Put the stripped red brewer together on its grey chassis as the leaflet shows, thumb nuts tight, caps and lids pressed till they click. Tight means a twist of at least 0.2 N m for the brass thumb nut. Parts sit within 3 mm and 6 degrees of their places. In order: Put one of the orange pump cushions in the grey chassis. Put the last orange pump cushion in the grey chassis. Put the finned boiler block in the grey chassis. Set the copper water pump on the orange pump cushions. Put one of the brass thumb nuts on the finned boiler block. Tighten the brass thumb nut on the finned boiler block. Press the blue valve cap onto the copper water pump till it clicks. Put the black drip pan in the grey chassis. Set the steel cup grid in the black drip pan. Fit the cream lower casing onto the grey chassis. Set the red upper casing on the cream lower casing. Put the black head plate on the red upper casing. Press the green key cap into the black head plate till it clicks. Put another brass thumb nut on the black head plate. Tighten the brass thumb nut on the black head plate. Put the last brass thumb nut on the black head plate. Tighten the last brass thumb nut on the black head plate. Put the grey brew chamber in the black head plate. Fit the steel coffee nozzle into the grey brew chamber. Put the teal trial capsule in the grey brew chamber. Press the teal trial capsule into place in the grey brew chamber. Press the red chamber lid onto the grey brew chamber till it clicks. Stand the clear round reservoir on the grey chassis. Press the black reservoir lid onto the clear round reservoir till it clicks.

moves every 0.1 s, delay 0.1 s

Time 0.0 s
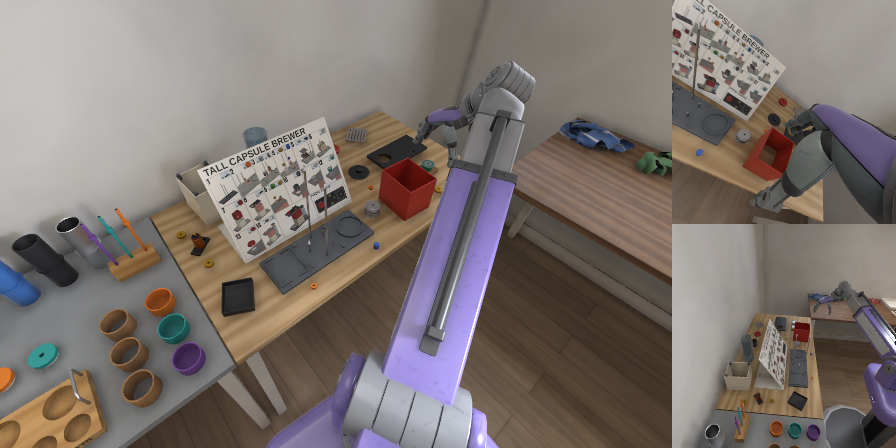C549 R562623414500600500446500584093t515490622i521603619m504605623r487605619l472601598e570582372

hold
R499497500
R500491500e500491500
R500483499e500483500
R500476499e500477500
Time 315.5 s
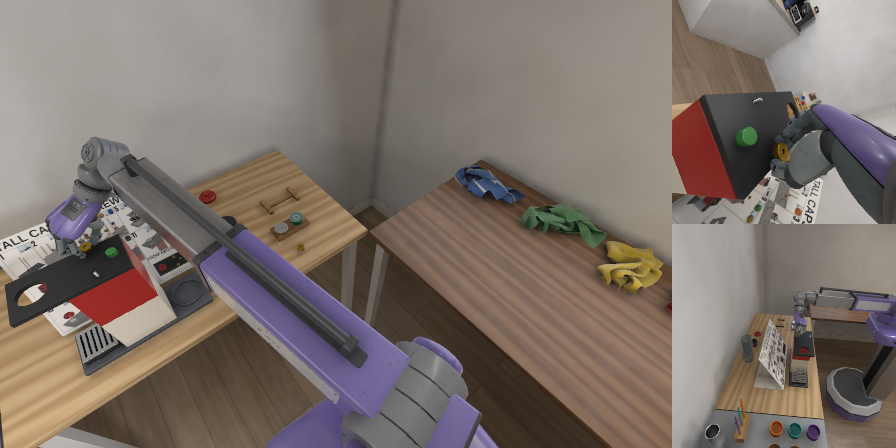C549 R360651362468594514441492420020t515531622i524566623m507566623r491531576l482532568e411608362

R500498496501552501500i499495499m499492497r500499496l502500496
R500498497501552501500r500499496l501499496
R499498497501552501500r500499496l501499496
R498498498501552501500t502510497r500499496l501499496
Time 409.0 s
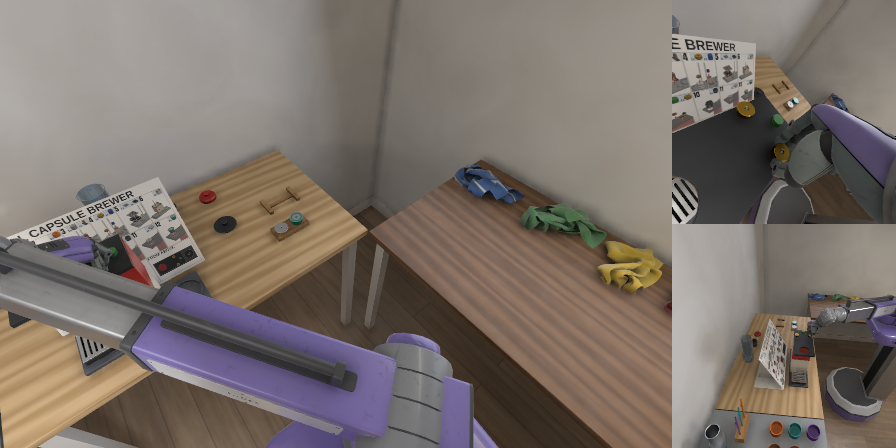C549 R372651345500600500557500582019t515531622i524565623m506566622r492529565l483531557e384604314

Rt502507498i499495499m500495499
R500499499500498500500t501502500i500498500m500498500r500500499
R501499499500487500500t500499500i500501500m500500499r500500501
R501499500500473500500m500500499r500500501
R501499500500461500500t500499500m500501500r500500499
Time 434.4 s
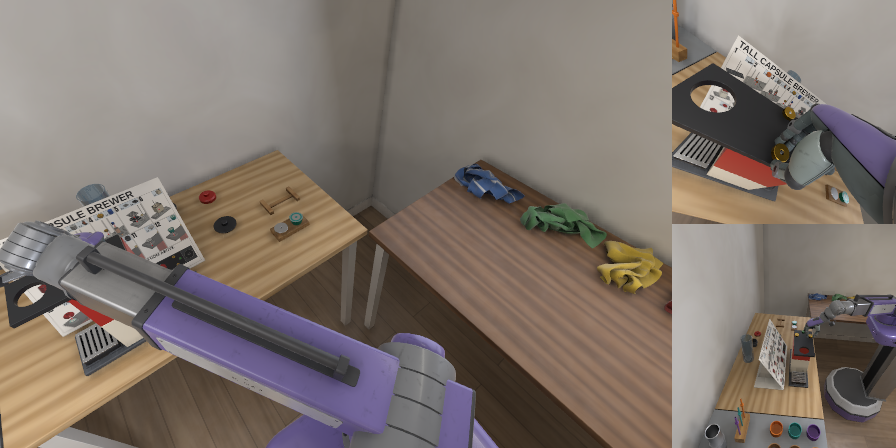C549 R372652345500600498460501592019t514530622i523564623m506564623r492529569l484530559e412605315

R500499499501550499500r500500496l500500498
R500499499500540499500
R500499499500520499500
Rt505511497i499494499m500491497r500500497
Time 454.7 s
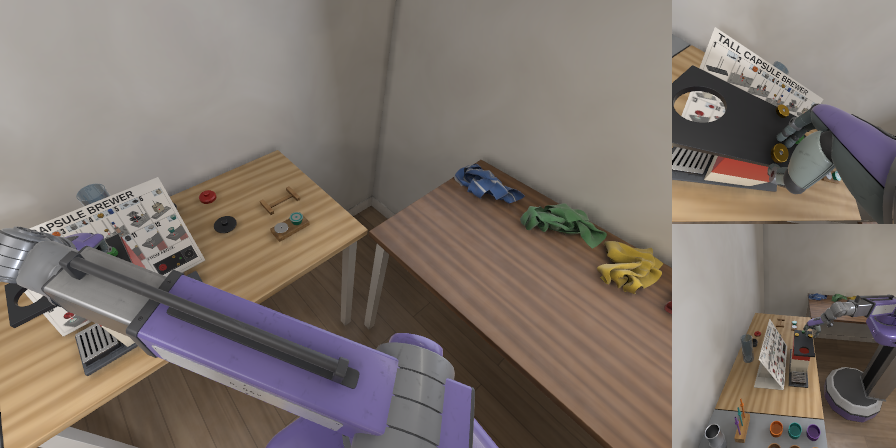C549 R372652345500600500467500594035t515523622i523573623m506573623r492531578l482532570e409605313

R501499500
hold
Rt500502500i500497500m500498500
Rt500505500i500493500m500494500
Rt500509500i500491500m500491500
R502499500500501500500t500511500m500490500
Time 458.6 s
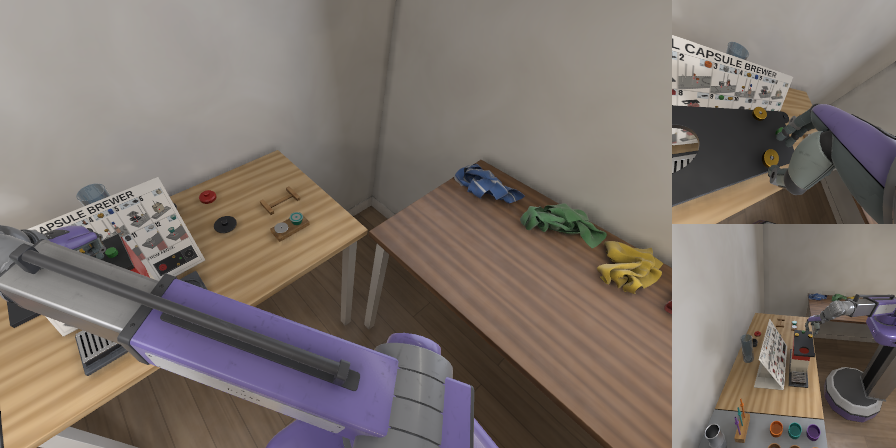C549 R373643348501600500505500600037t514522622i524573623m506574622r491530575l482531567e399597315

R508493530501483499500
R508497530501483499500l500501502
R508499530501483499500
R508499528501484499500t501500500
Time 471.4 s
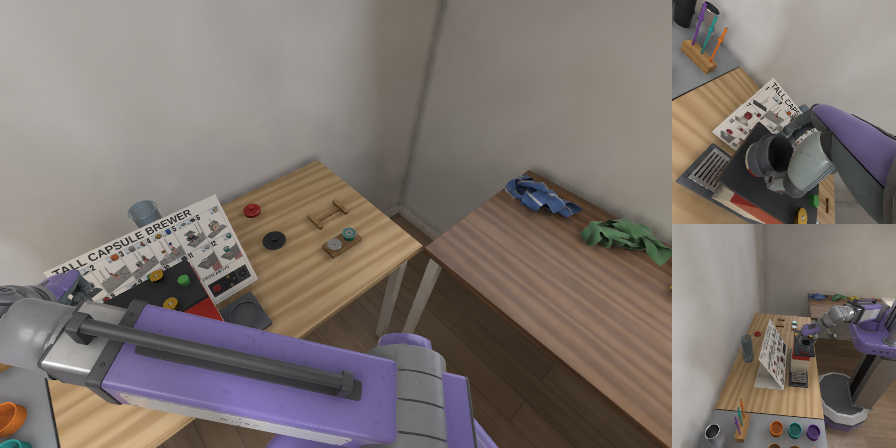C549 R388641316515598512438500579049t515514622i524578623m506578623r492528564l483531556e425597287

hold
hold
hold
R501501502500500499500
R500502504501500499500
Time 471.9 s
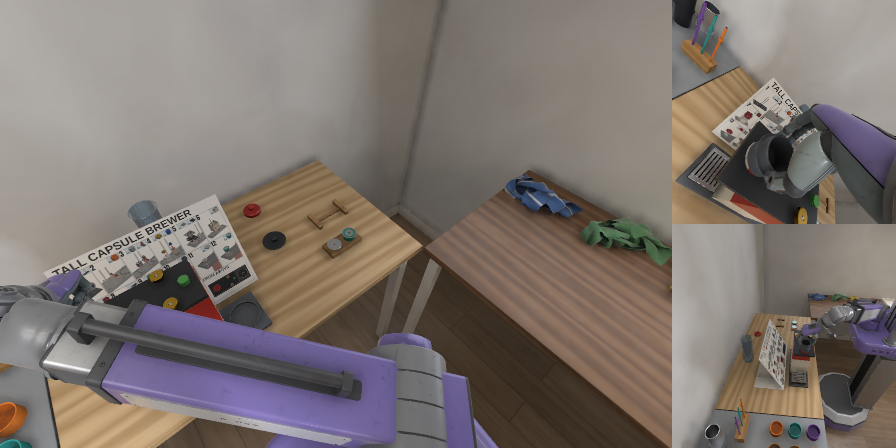C549 R388642316515598512438500579049t515514622i524578623m506578623r492528564l483531556e425598287

R500503503
R501503501
R502503500
R501503500
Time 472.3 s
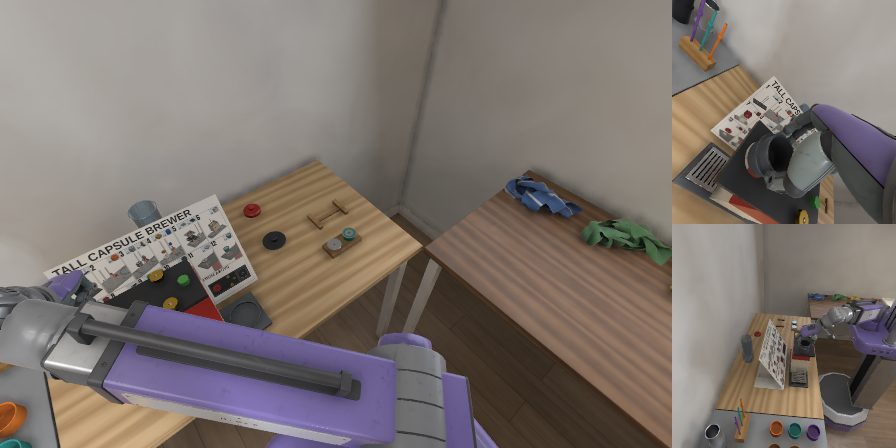C549 R388643317516598513438500579049t515514622i524578623m506578623r492528564l483531556e425599288

R501503500
R501503501
hold
hold
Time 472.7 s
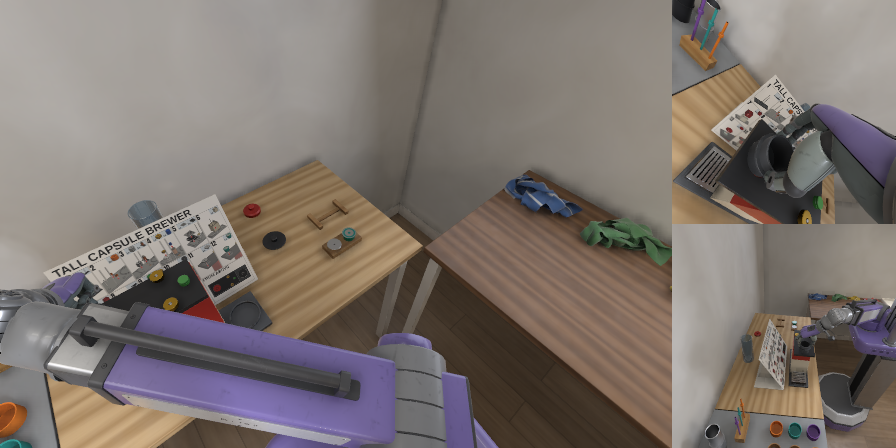C549 R388645317516598513438500579049t515514622i524578623m506577623r492528564l483531556e425600288

hold
R501502501
R501504500
R501506500
R501508501
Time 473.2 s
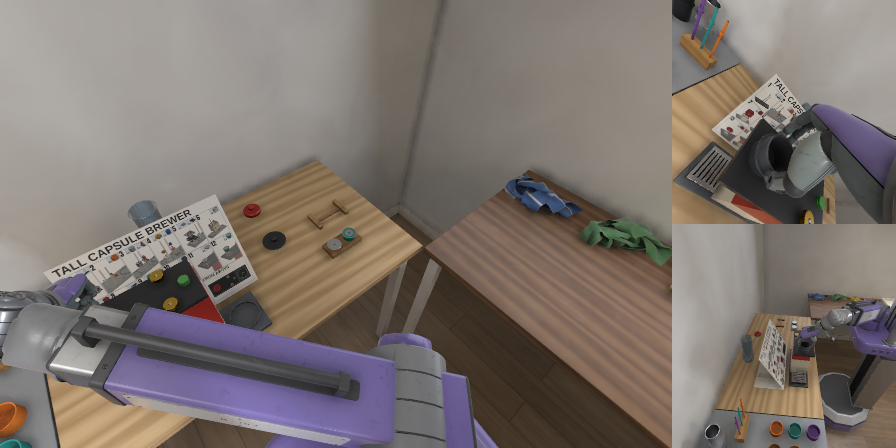C549 R388646317516598513438500579049t515514622i524578623m506577623r492528564l483531556e425601288

R501508501t501529492m501484496
R501507501
R501506500
R501505500
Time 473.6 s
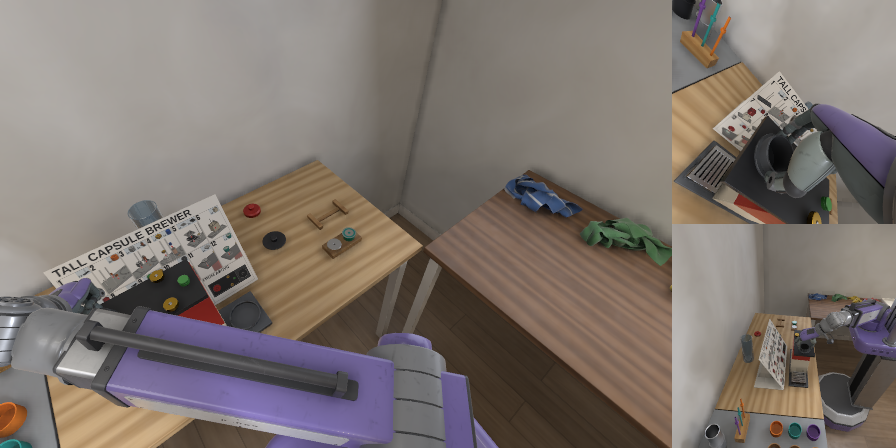C549 R388650317516598513438500579049t515514622i524578623m507578623r492528564l483531556e425604288

R501503501
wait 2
Rt502523495i498487499m499488497
Rt501508499i499496500m500496499r500500499
R501499501t500499500i500501500m500501500r500500499
Rr499500500
R501498501m500501500r499500500
R501495501t500499500i500501500r500500499
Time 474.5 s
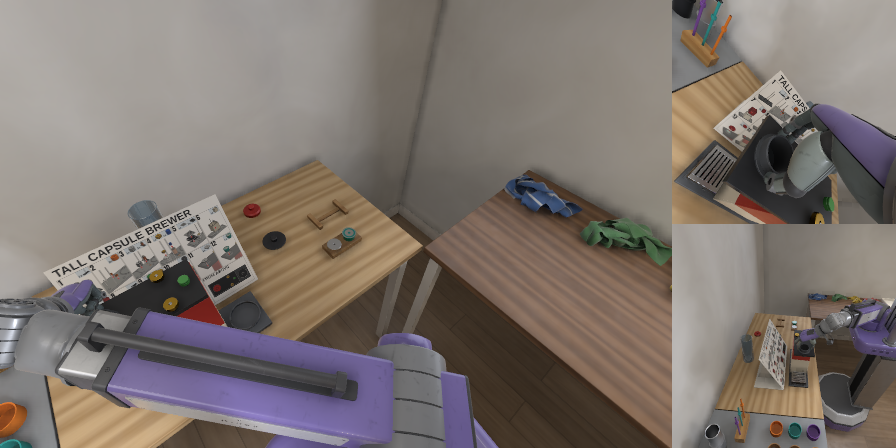C549 R388651317516598513438500579053t515512623i524580623m507579623r492528564l483531556e425605288

R502487502t500497500i500503500m500503500r500500499
R502481504t500495499i500507500m500506500r500500503l500499503
R502486503t500495499i500507500m500507500l499500508
Rt500498500r499502508l500500507
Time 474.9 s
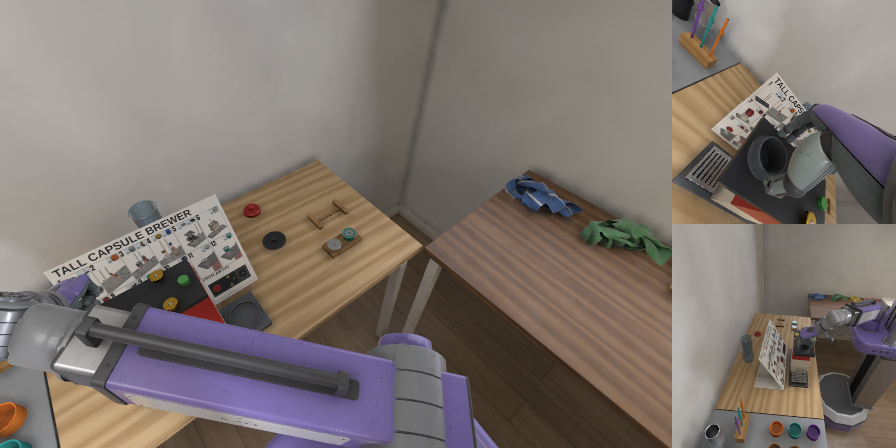C549 R388645318516598513438500579062t515508622i524585623m507584623r492528567l483530558e425600288

R501499500r499502507l500502510
Rr500501505
Rr500501502l500500502
Rt500499500i498502500m499496499r500501501l500500499
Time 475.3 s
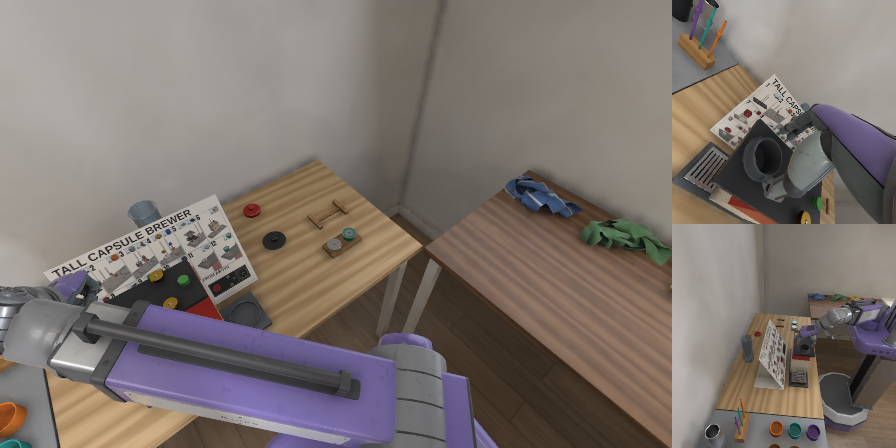C549 R389645318516598513438500579066t514506622i524588623m507587623r492530575l482531568e425600288

Rt500494500i496508498m498485497
Rt501488500i494512497m498466484r500501502l500501501
Rt501486499i494512496m500459474l500501503
Ri495508497m501470475l500501504
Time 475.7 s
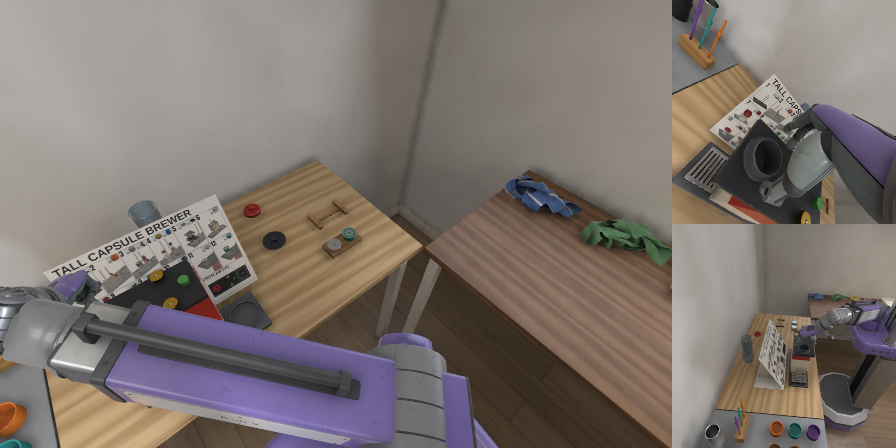C549 R389645318516598513438500579066t515498623i519598621m504561614r492531577l482531567e425600288

hold
Rt500498500m501494492
Rm501496493
R501499503t500503500i500499500m500497494
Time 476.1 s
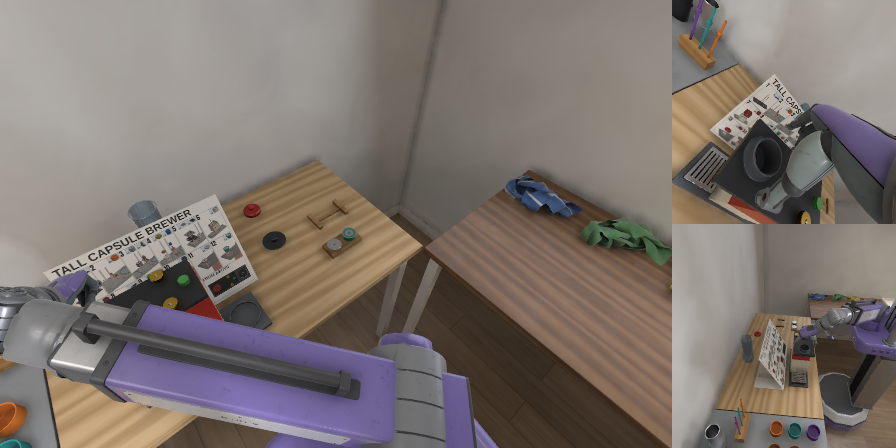C549 R389645318516598513438500579065t515490622i515603619m506538592r492532578l482532570e425600288

R504495517499500500500t500507500i500495501
R507491532499501501500t500510500i500493502
R511492545499501502500t500511500i500491502
R514496550499501502500t500511500i500494502
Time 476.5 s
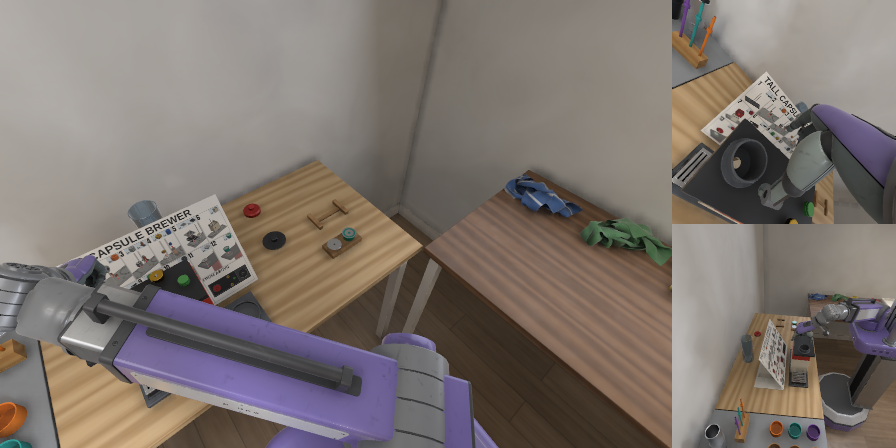C549 R390643327515598511439500579053t515499622i515597620m506536587r492532578l482532570e426599294

R517498552t500504500i500496501
R519499551500501501500t500503500i500496501
R521500550499501502500i500499500
R524503549499501502500
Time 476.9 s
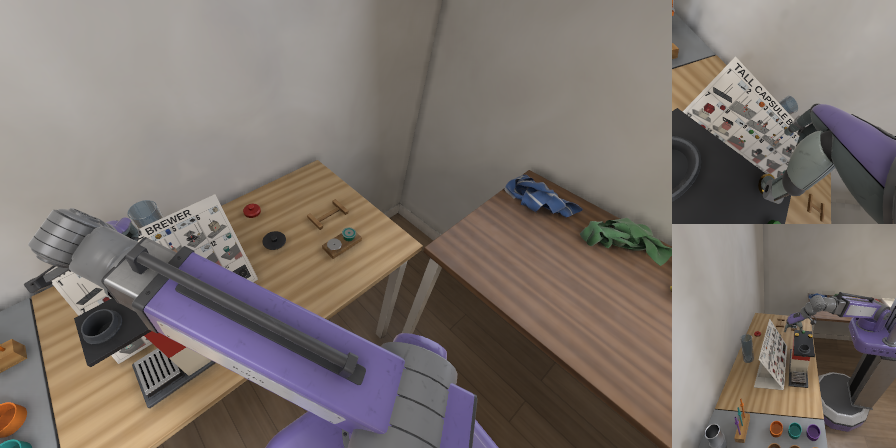C549 R398642351513599509440501580042t515507622i515591622m506536587r492532578l482532570e434598317

R526507546500501502500t500501500i500499500
R528511544500501502500t500499500i500495501
R530517543t500501500i500496501
R530521540500501501500
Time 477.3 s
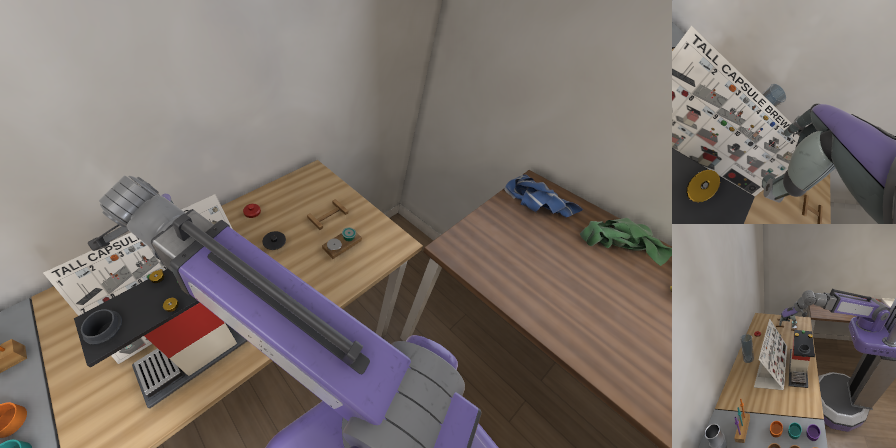C549 R409648370511599507440501580040t516507622i515588622m506536587r492532578l482532570e444602332

R531524537500502501500
R532524535500502502500
R534525534500501502500
R536525532499501501500
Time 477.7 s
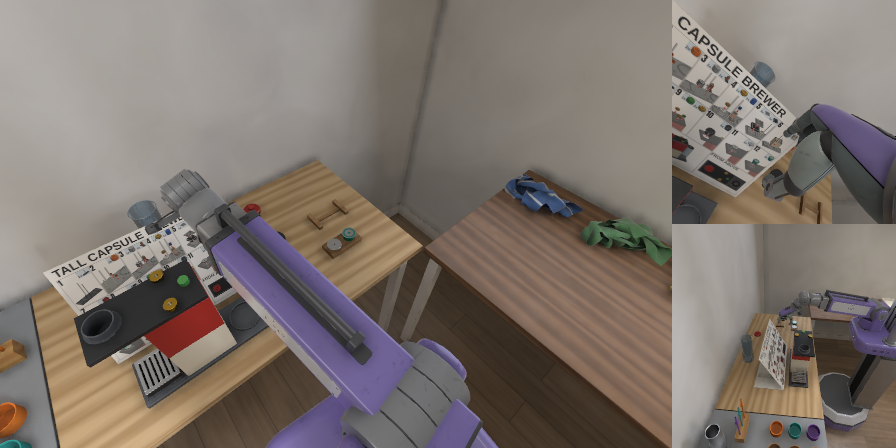C549 R421657384509599506442500581039t516508622i516587623m506536587r492532578l482532570e452609341

R537525530499501501500
R537524529
R539525528500501501500
R541525526500501501500
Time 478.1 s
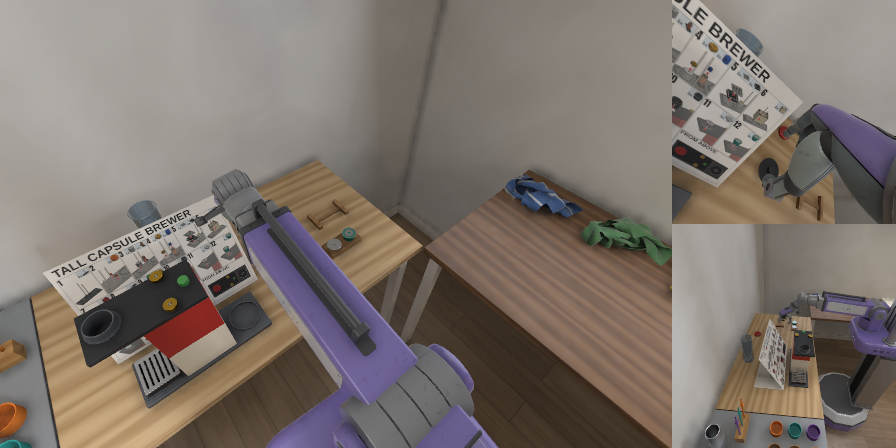C549 R438670398507600504443501582039t516508622i516587623m506536587r492532578l482532570e468620355

R541525524500501501500
R542525522499501501500
R543525520499501501500
R544525519500501501500
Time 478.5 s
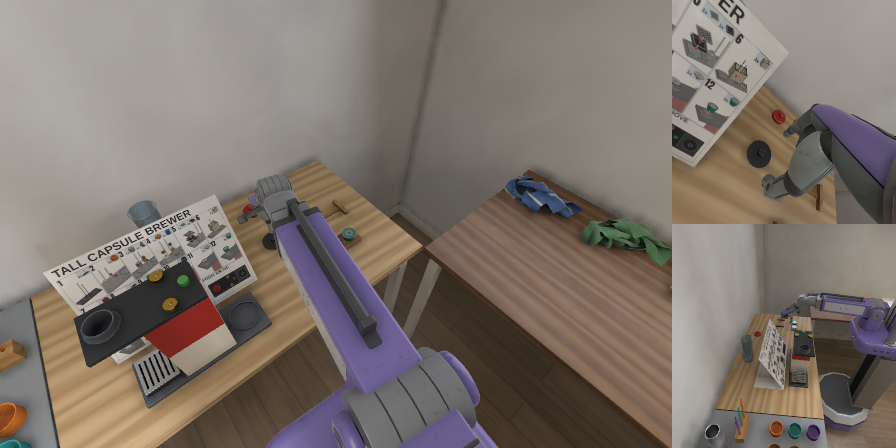C549 R454679407505600503444501583039t516508622i516587623m506536587r492532578l482532570e479627361

R545525517500501502500
R545525515
R546526513499502501500
R546526511
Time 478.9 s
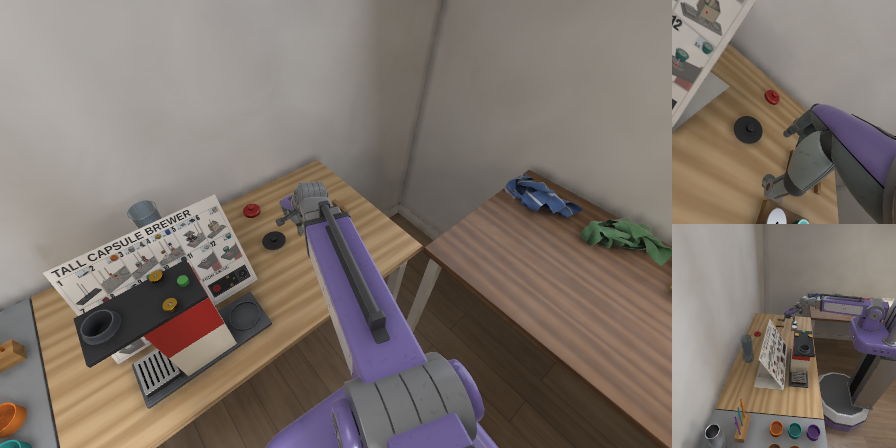C549 R475692414502600502445500583039t516508622i516587623m506536587r492532578l482532570e499638368

R547525508499501501500
R547525506
R544524505499501501500
R539522503
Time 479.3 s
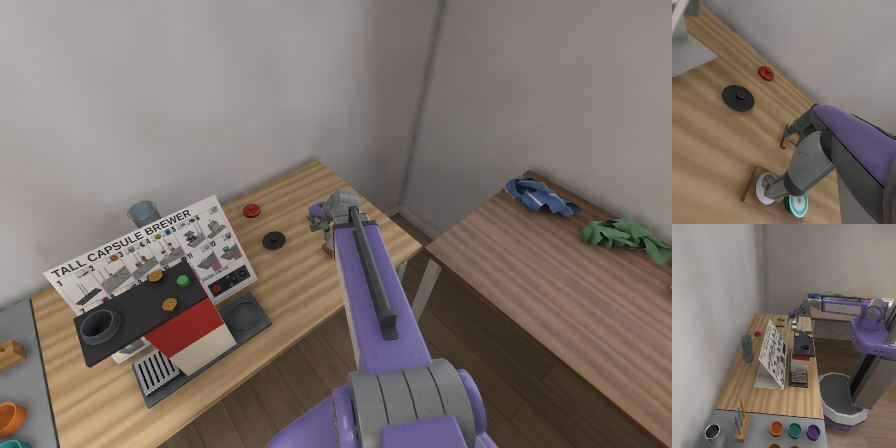C549 R494703417500600500446500584039t516508622i516587623m506536587r492532578l482532570e515647371

R526521501
R513519500
R505511500
hold
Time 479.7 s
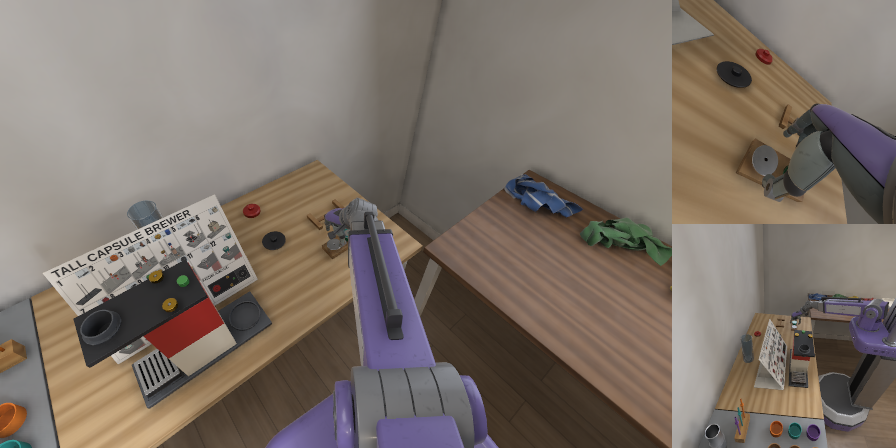C549 R501711417500600500446500584039t515508622i516587623m506536587r492532578l482532570e521653372

hold
hold
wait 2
R499499499
hold
